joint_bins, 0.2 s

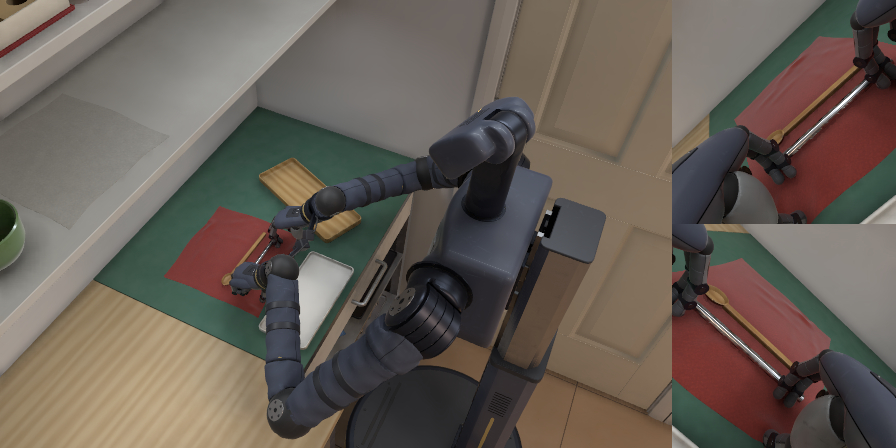R joints 37 29 -58 109 15 -78 54, 527 -74 817, 6 1 -100, 99 14 6, 31, tips 15 22 125, 24 68 125, 6 67 125, -10 40 66, -21 38 60. L joints 36 32 -56 111 17 -77 52, 524 99 817, 5 -1 -100, -99 14 -6, 33, tips 15 -17 125, 24 -64 126, 6 -66 125, -9 -40 65, -22 -39 59. Torso joints 677. Base. Camera -54 845 2105, 29 -60 -74, -89 -45 2

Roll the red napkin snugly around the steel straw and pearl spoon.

128 127 128 127 128 128 128 56 128 130 128 128 126 128 128 125 128 128 128 128 128 128 128 128 128 128 127 128 128 128 42 128 128 128 128 131 128 128 131 128 128 128 128 128 128 128 128 128 128 128
